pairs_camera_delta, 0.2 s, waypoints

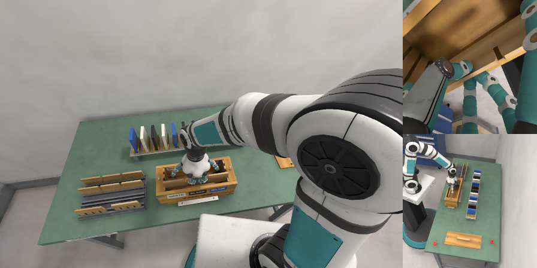R -20 174 717, 0 68 73, 16 72 -67, 3, tips 0 -8 146, 89 -29 145, 7 9 146, -6 8 147, -89 -29 145. Base. Camera 826, 0 -62 -79

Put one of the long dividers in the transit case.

position x=+0 y=+9 z=+12 rotation rx=-7.0 ry=+0.8 rz=-0.7 grip=-3 thumb thumb_x=-1 thumb_y=+14 thumb_z=-9 index index_x=+0 index_y=+0 index_z=+0 middle middle_x=-8 middle_y=-10 middle_z=-8 ring ring_x=+8 ring_y=-12 ring_z=-9 little little_x=+0 little_y=+0 little_z=+0 | base forward=+0 left=+0 turn_left=+0.0
